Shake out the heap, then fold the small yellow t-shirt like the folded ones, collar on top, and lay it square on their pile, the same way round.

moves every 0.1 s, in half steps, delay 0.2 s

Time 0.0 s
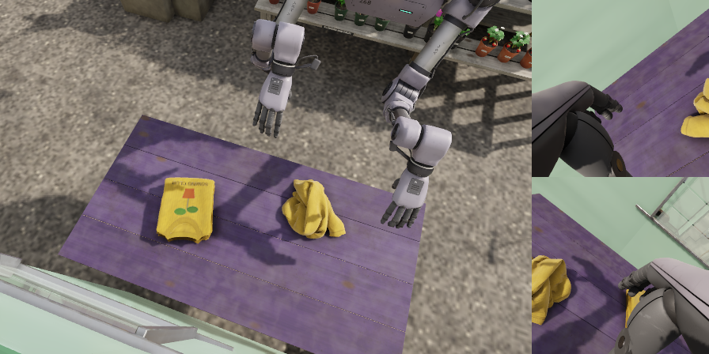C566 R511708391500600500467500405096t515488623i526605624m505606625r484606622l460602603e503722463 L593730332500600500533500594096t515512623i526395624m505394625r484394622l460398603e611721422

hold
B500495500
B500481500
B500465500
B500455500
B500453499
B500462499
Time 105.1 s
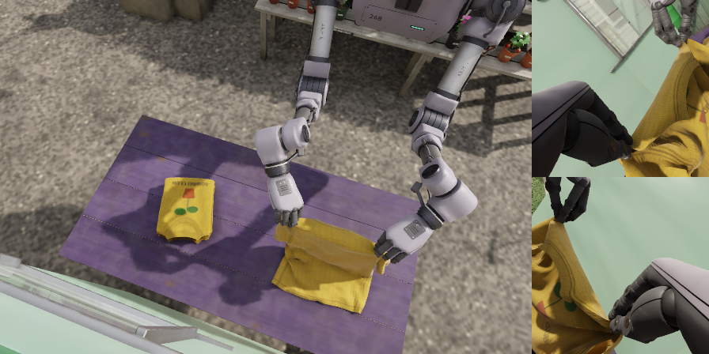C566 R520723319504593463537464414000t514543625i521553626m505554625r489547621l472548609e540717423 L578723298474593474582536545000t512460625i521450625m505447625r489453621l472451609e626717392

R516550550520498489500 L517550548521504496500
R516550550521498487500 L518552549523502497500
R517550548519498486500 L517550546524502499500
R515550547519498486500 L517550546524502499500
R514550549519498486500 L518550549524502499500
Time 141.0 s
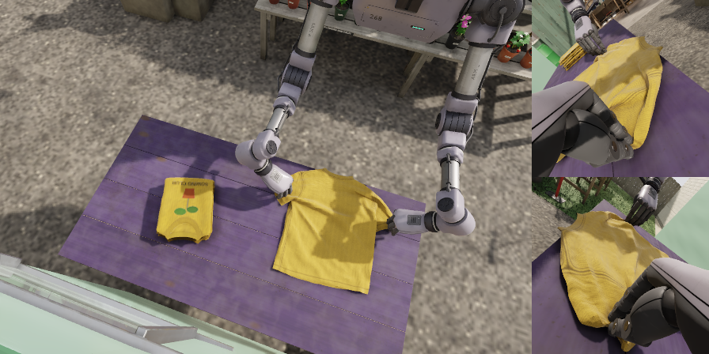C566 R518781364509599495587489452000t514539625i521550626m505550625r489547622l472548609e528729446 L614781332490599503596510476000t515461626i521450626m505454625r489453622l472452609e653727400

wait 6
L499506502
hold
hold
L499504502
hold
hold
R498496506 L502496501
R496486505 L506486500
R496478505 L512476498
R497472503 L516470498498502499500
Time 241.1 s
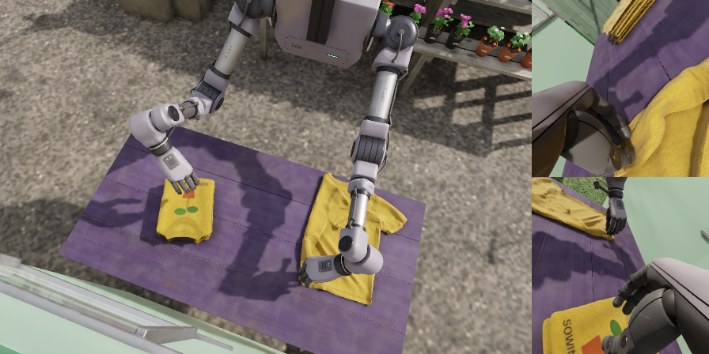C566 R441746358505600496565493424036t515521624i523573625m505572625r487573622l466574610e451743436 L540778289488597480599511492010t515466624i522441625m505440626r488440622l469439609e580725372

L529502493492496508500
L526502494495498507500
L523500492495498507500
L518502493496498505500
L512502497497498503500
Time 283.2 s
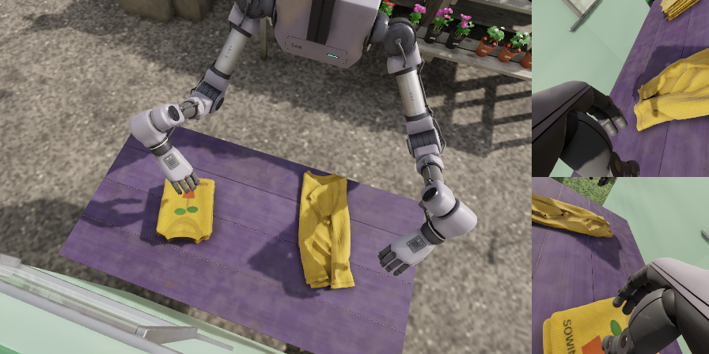C566 R441746358505600496565493424036t515521624i523573625m505572625r487573622l466574610e451743436 L596750298494598484590513543042t515481624i523425625m505425625r487425622l466424610e631737387

L496500500 B500500501
L487500499500502500500 B500501504
L480500496 B500502507
L474498494500504500500 B500502509
L467500495500506500500 B500503511
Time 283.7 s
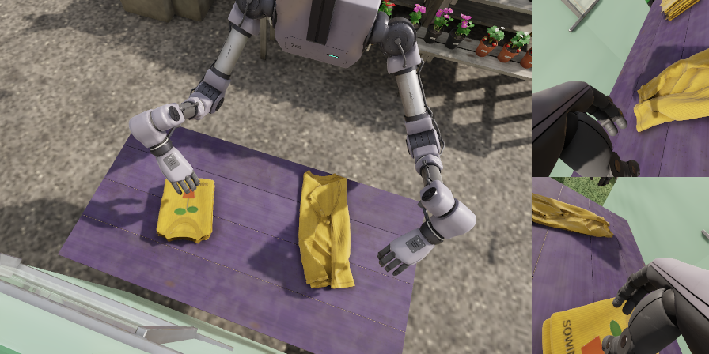C566 R442746357505600496565493425036t515521624i523573625m505572625r487573622l466574610e452743435 L595751298494598484590513542042t515481624i523425625m505425625r487425622l466424610e630738387

L458500496500506500500 B500504514
L453500493500506500500 B501504516
L447500491500506500500 B501505518
L441500490500508500500 B500505520
L440500492501508498500 B500506521
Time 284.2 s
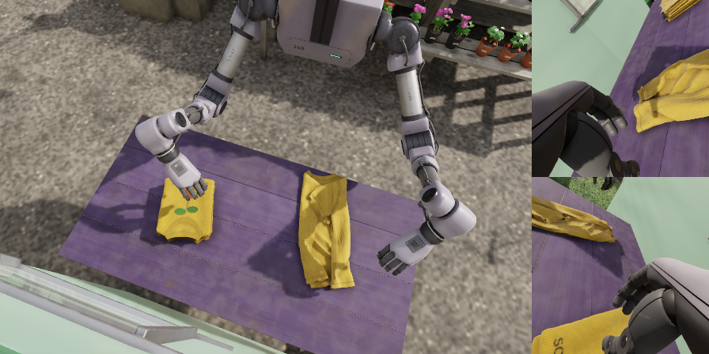C566 R449746351505600496569493428036t515521624i523573625m505572625r487573622l466574610e456743429 L595750298494598484590513542042t515481624i523425625m505425625r487425622l466424610e625739386

L436500493500510500500 B500506523
L432500491500510500500 B501506523
L432498491498510499500 B501506524
L427500493500510500500 B501506525
L431500493500508500500 B501506524
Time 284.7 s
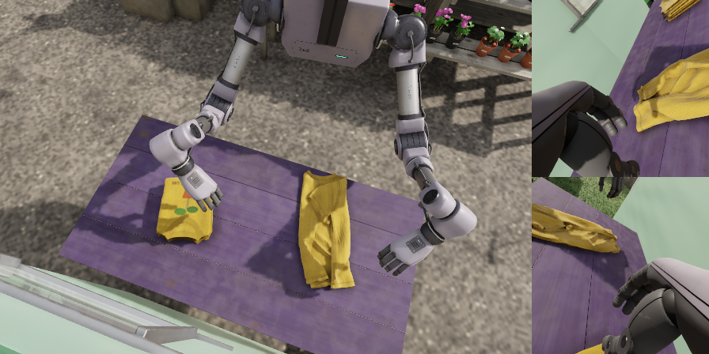C566 R461746343505600496574493433036t515521624i523573625m505572625r487573622l466574610e461743422 L596750298494598484590512542042t515481624i523425625m505425625r487425622l466424610e621739386

L434500492500508500500 B501506523
L434498492500510500500 B501506523
L436500493500510500500 B501506523
L440500492500508500500 B501506521
L444500494500506500500 B500506519
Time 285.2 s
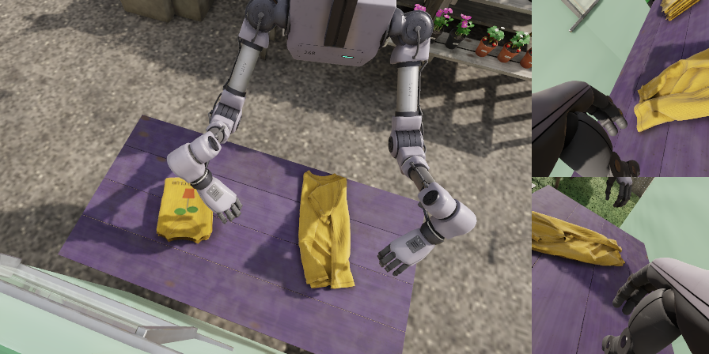C566 R475746334506600497580494440036t515521624i523573625m505572625r487573622l466574610e469743413 L595750298494598484590512542042t515481624i523425625m505425625r487425622l466424610e616737387

L450500494500506500500 B500505517
L454500496500506500500 B501504516
L463500495500506500500 B501503514
L469500496 B500503511
L475500498500504500500 B500502509
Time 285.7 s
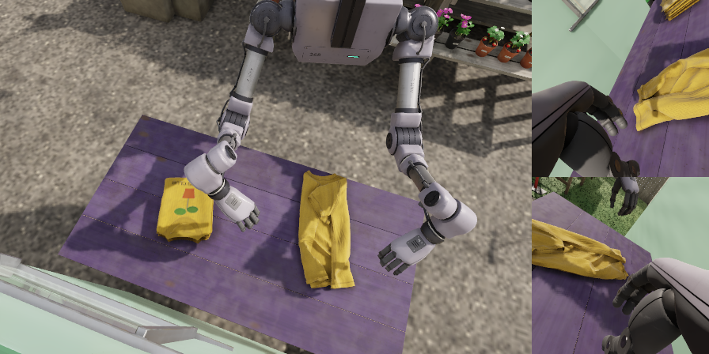C566 R488746328506600497584494446036t515521624i523573625m505572625r487573622l466574610e477743406 L596750298494599484589512543042t515481624i523425625m505425625r487425622l466424610e614734388

L485500500 B500501506
L492500499
hold
hold
hold
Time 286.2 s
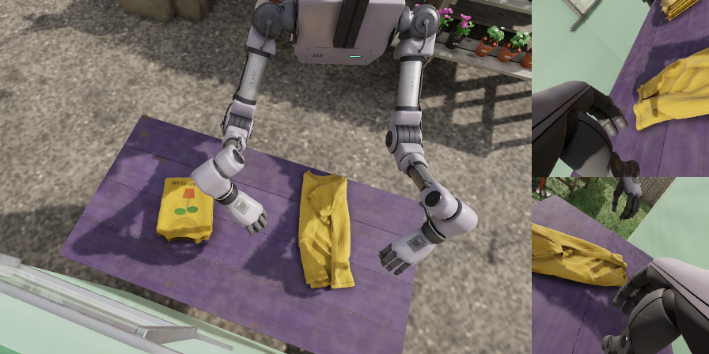C566 R492746326506600497585493448036t515521624i523573625m505572625r487573622l466574610e478743404 L596750298494599484589512543042t515481624i523425625m505425625r487425622l466424610e613734388

hold
R514500488t500499500i500501500m500502500r500502500l500501500 L493502497t500499500i500501500m500501500r500501500
R527502477497498501500t500498500 L483506495498502499500t500496500l500501500
R537502470495496502500i500501500 L477506493t500492499i500503500m500502500
R540502467493496501500 L477508493496502498500t500499500i500499500m500500501
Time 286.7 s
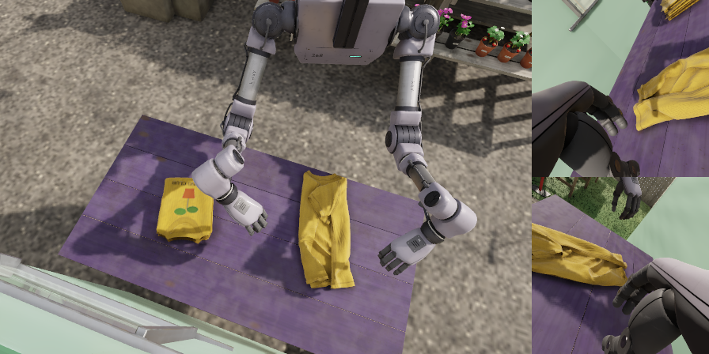C566 R493746326506600497585493448036t515521624i523573625m505572625r487573622l466574610e479742404 L595751298494599484589512543041t515481624i523425625m505425625r487425622l466424610e613734388

R542506463493498501500 L474510494496502498500t500503500i500500501m500501500
R545508460493498501500 L471514492497504501500m500499500
R547510461493496501500 L472514490496504500500i500501500m500500499
R549514462491496501500 L472516490
R549518462491496501500 L471518492496502498500
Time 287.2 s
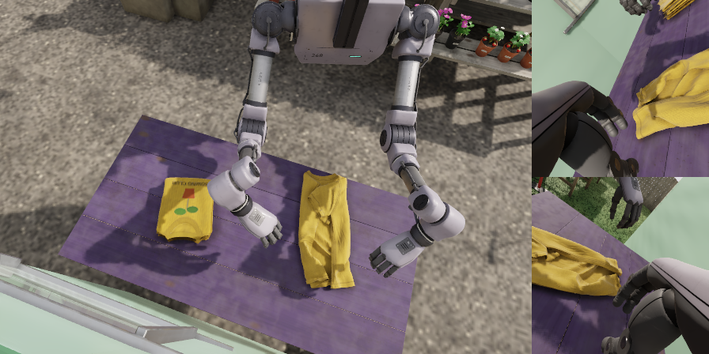C566 R505747315505600492587492451039t515519624i523574625m505574625r487574622l466574610e494740397 L588754296494598481591513540039t515480624i523425626m505426625r487426622l466425610e607733388

R549522462493496501500 L471520492496504498500
R549522462493496501500 L472520490496504498500
R546526463490496502500 L472522490496504500500
R544530467490494502500 L473524491496504500500
R543530470491494501500 L475526492496504498500
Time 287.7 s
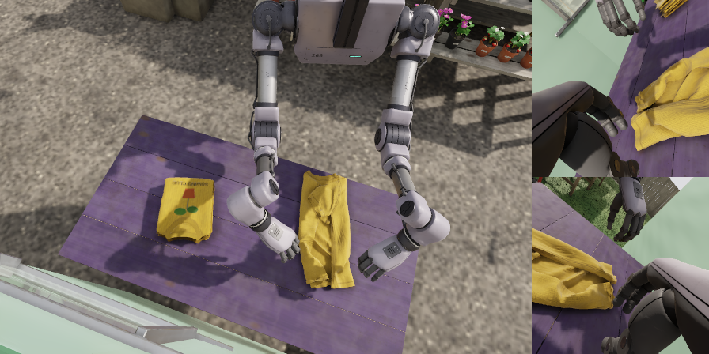C566 R517753305505599486589489455039t515519624i523574625m505574625r487574622l466574610e505736393 L581758293495597478592513537039t515480624i523426625m505426625r487426622l466425610e602732388

R540530471491496501500 L478524491494504498500
R538532472491496501500 L481522490
R534532475491496501500 L482524492496502500500
R533532477491496501500 L483524493
R530532480493498501500 L485526494
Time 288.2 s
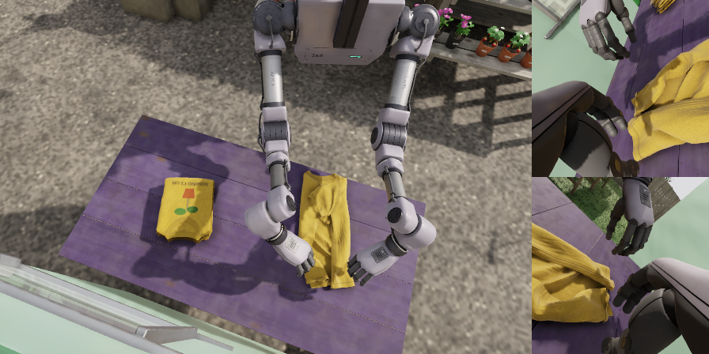C566 R527760297504598479591487459039t515519624i523574625m505574625r487574622l466574610e511734392 L575764291495597475593514534039t515480624i523426625m505426625r487426622l466425610e600731388

R527532483495498502500 L488526493
R523534486 L490526493
R520536489 L492524494
R517534490 L491520496
R514530493 L493518497
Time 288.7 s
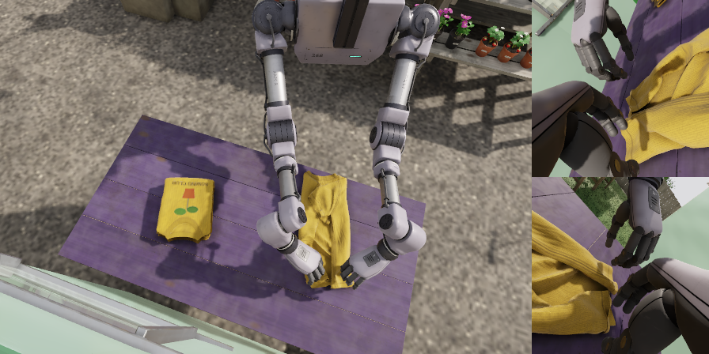C566 R535769292504597474592486462039t515519624i523574625m505574625r487574622l466574610e515731390 L572771289495596474593514533039t515480624i523426625m505426625r487426622l466425610e599729387

R506518496
R503508499
L500500500
R500500500
R500502500 L500502500
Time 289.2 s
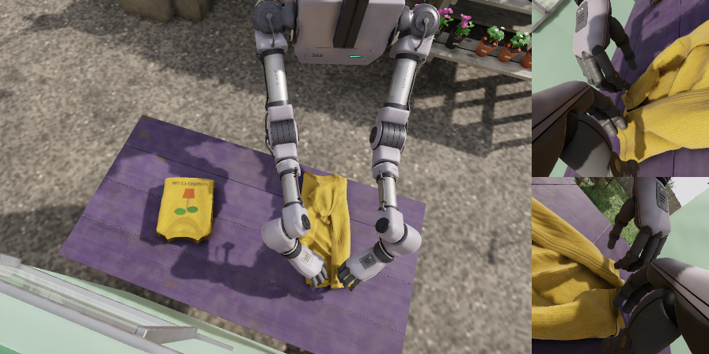C566 R537775291504596474592486462039t515519624i523574625m505574625r487574622l466574610e516730389 L570774289494596474593514533039t515480624i523426625m505426625r487426622l466425610e598728386

R499510497503500499500 L499510497504502500500
R500520496507500499500 L500520494508502501500
R499524493508500497500 L499524491508500501500
R500524494508498497500 L500524494507500503500
R498514499
R498504499 L500506500502500501500
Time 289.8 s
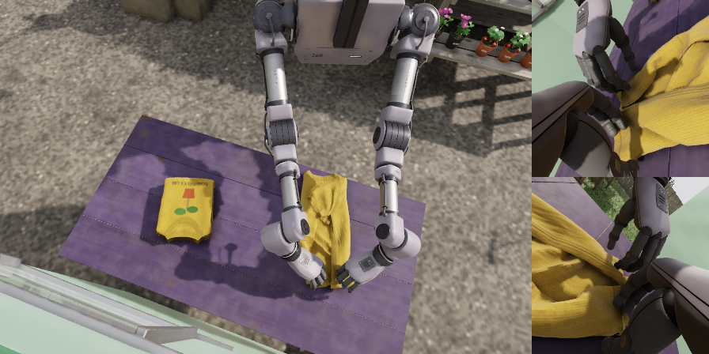C566 R538778290505597478592486462039t515519624i523574625m505574625r487574622l466574610e515726387 L570778288494597478593513533039t515480624i523426625m505426625r487426622l466425610e599722383

hold
hold
hold
hold
L500500500
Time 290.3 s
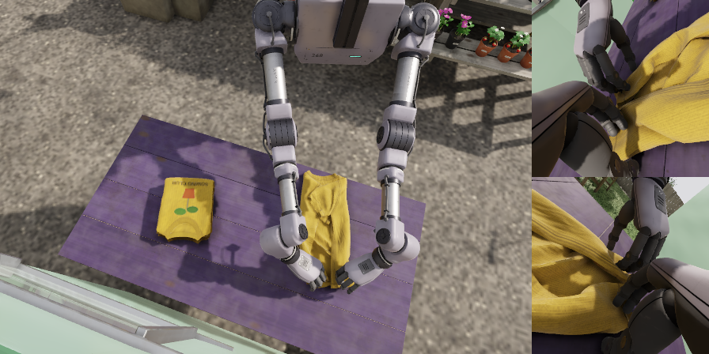C566 R537780290506598480592487462039t515519624i523574625m505574625r487574622l466574610e514723385 L570780288493598480593513533039t515480624i523426625m505426625r487426622l466425610e600718380

hold
R500502500
R500504500 L501502498
R500504500 L501504498
R501504498 L501506498
R501506498
L499506502
hold
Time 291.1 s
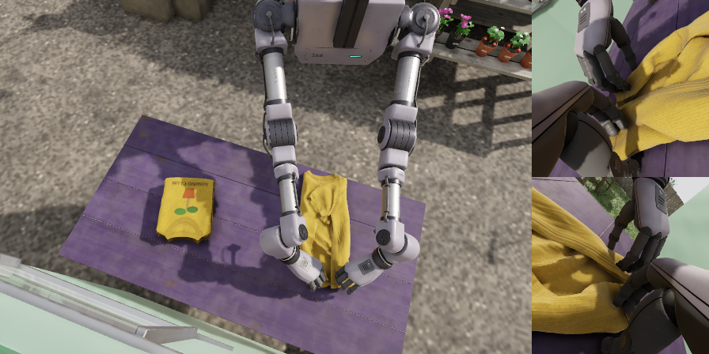C566 R537781289506598480592487462039t515519624i523574625m505574625r487574622l466574610e514721384 L570781287493598480593513533039t515481624i523426625m505426625r487426622l466425610e600716379

Lt499500501m500500501
Rt500501500
hold
Rt500502500i500499500m500499500r500498500l500499500 Lt499499500i500501500m500502500r500502500l500499500
Rt500505500i500495500m500496500r500495500l501496500 L499506502t500495500i500504500m500505500r500506500l501503500
R503504503 L498504504t500494500m500506500l501503500
Ri500495500m500496500r500495500l501496500 L497504503i500504500m500506500r501506500
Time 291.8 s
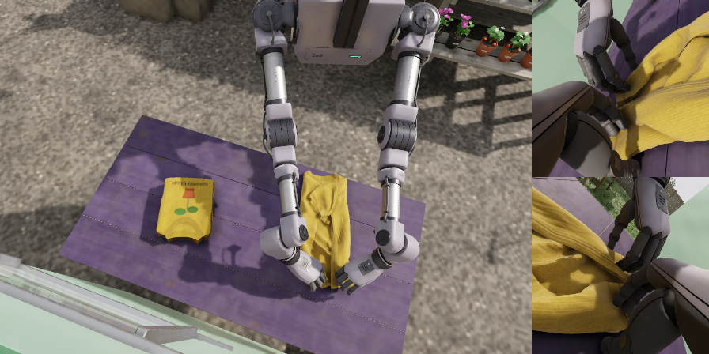C566 R537781289505598480592487462038t515520624i523573625m505573625r487573622l466574610e514721384 L570781287493598480593513533038t515480625i523427625m505427626r487427622l466425610e600715379

R506504502t500504500i500495500m500496500r500495500l501496500 Lt500495500i500504500m500506500r501506500l501503499
Rt501504500i500495500m500496500r500495500l501495500 L495504502t500494500i500504500m500506500r501506500l501503499
R504504502t501504500i500495500m500496500r500495500l501495500 Lt500494500i500504500m500506500r501506500l501504500
R503504503t500505500i500495500m500496500r500495500l501494500 L497504503t501494500i500504500m500506500r501506500l501505500
R504504502i500495500m500496500r500495500l501494500 L497504503t501494499i500505500m500506499r501506500
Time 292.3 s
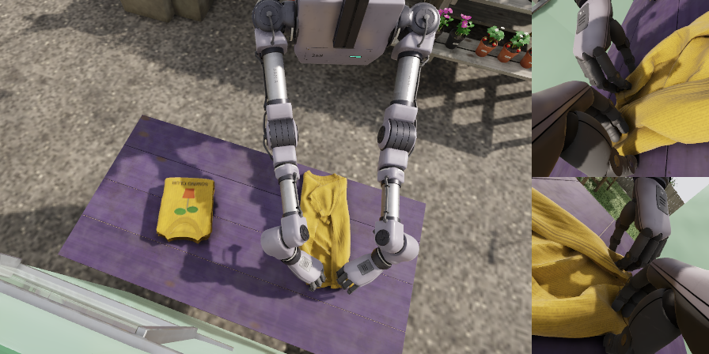C566 R538781289506598480592487462026t515525624i522565625m505567625r488565622l468567610e514721384 L569781287493598480593513533023t514473625i522433625m505436626r488437622l467430609e600716379

R504506502t501505500i499495500m500496500r500495500l501494500 L496504500t501494499i500505500m500506499r501506500l501505500
R504504502t501505500i499494500m500496500r500495500l501494500 L496504500t501494500i500505500m500506500r501506500l501504500
R504504502t501505500i499494500m500496501r500495500l501494500 Li500505500r501506499l501504500
Rt500505500i499493499m500496500r500495500l501494500 L499504502t500496500i500505500m500505500r501506499l501505500
R503506503t500506500i499492499m500495500r500495500l501493499 Lt500494500i499506500m500506500r501506500
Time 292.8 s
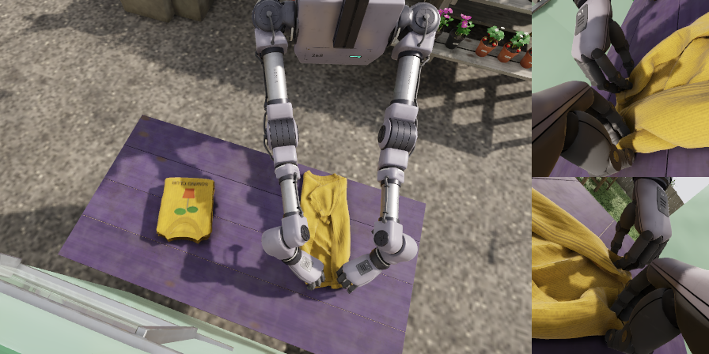C566 R539781289506598479592487462015t515530625i522559626m505561625r488558622l470559610e514721384 L568781287493598480593514533009t515466624i522439625m505444625r489445622l469437609e599714379

Rt500506500i499493499m500494500r500495500l501493499 Lt500493499i499506499m500506499l501505500
Rt501506500i499493499r500495500 Lt500493499i499507499m500506499l501505500
Rt501507499i499493498m500494499r500495500 Lt500496499i499507499l501505500
Rt501508499m500494499 Lm500503499l501505500
R498506504t501507499i500497499m500494500 Li499507498l501505500
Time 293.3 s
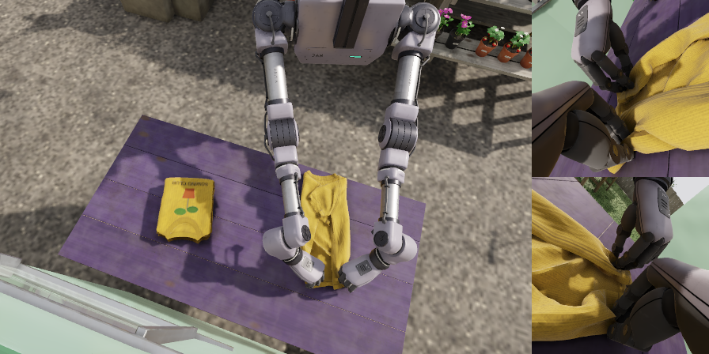C566 R539781289506598479592486462003t514535625i521553626m505555626r489551622l472549609e515721384 L568781287493598480593514533002t515464626i521445626m505449627r489453622l470444609e599713378

Rt501504499m500494500 Lt502480493i499509496m500507496l501505500
Rt502513496i499492497m500496498r500499500 Lt504466485i499516492m500511494
Rt504529488i499484493m500493495 Lt507455476i498522489m500514492
Rt506542479i498477489m500489493 Li498522489
Rt507545475i498475487m500487492
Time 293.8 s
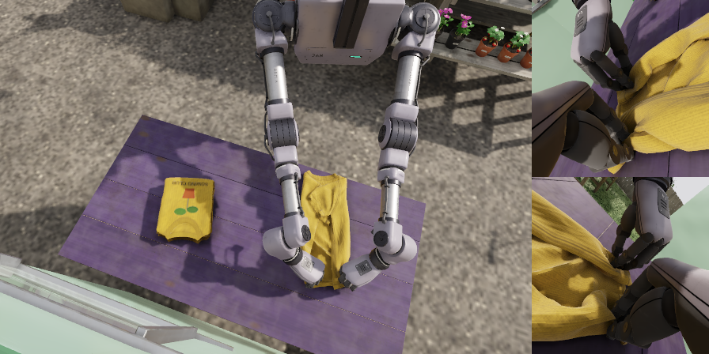C566 R539781289506598479592486462001t514536626i521552626m505551627r489547622l472548609e515721384 L568781287493598480593514533000t514463625i521448625m505449627r489453622l472451609e599713378

R498504504 L500504504m500516492
R498494504m500486493 L501494503498500499500
R498482506498502499500 L503482503i498523489
R498472506496502500500 L504472506496500500500t507457476m500516491
R498466506494500500500 L504464506494500500500t506463482i498519491m500514492
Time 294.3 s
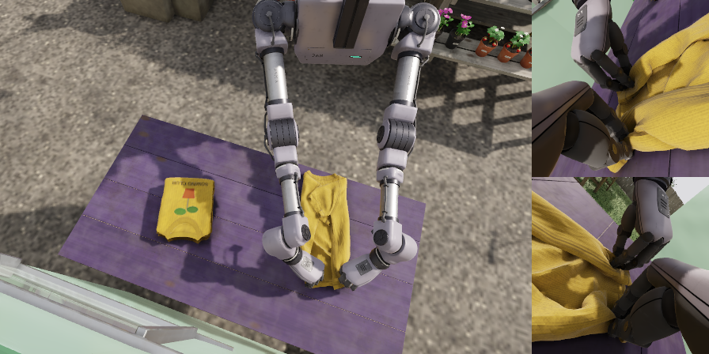C566 R539780289506598479592486462000t514538625i521552626m505554627r489547622l472548609e515721384 L568780287493598479593514533000t514461625i521448626m505448627r489453622l472452609e599716380

R498460506490496498500m500485492 L503462508489502500500t505471488i499515494m500512494
R498462510487494499500 L502460510486504503500t504472488
R498462514486494498500 L502462516485506505500t504475490i499513495m500511495
R501462518484494496500 L501462518485506505500t505470487i499516493m500512494
R500462520485492494500 L500464520487508505500t505467485i499518492m500513493
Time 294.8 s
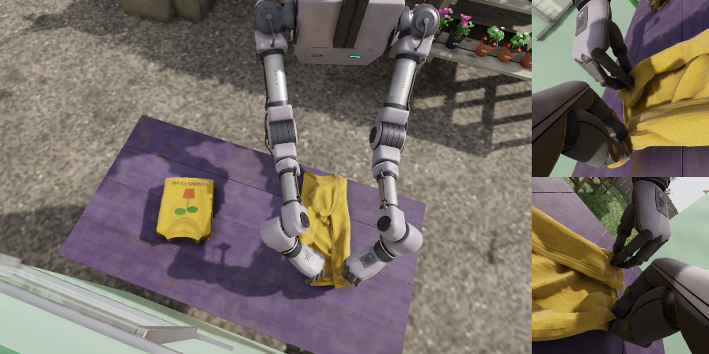C566 R538769291508595470592482466000t514538625i521552626m505554627r489547622l472548609e516732391 L569769289491595470594518529000t514462625i521448626m505448627r489453622l472452609e598731388

R499464519488492493500 L500466522488510508500t505468485i499517492
R500468520488492493500 L502466520488510508500t505467485
R500470522488492493500 L504468521488508508500t506463482i498519491m500514492
R499472523490492493500 L503472523491508507500t506464483
R497476523492492494500 L501478522492508508500t505471488i499516494m500512494
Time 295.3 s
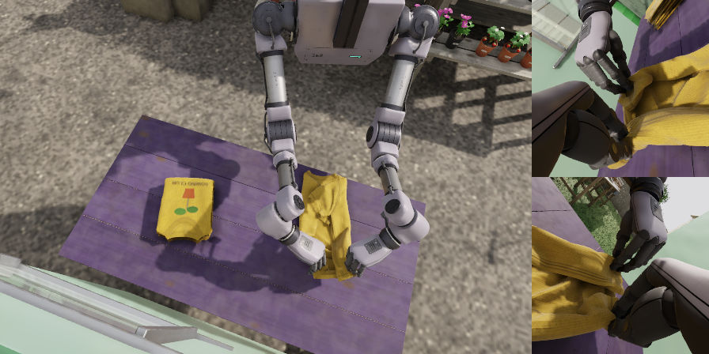C566 R539761296515590460593474474000t514538625i521552626m505554627r489547622l472548609e515738396 L569761294483590460594526520000t514461625i521448626m505448628r489453622l472452609e599737393

R499480519492492494500 L501480518493506506500t504472488i499515494
R500484515493494495500 L502484516493506506500t504477491i499512495m500511495
R501492509497496497500 Lt504476491i499512495
hold
hold
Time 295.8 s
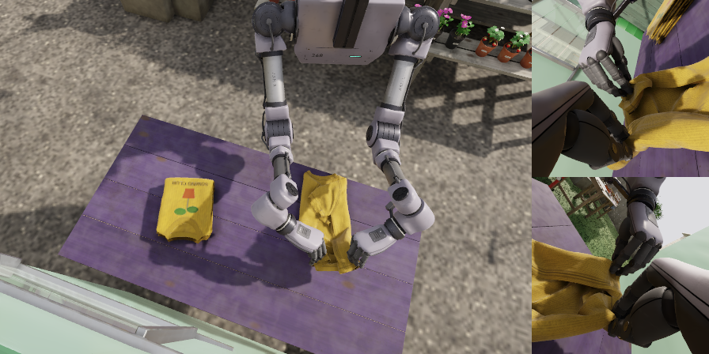C566 R539755301521586454593468482000t514538625i521552626m505554627r489547622l472548609e513743400 L569755299476586455594532512000t514462626i521448626m505449628r489453622l472452609e601742397

hold
L499500502
hold
L500500500
hold
